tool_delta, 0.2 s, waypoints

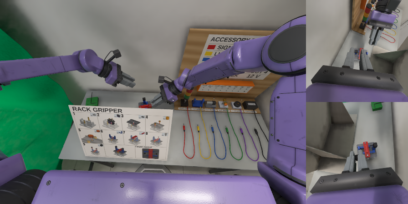R 7 541 337, -69 71 -14, -20 0 98, 12. L -103 453 401, 70 71 12, 18 -1 -98, 20. Base. Head 1 58. Camera 1538, 0 84 54, 100 0 0

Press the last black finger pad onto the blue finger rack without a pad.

R499507517499500500488 L501500500 B500500500
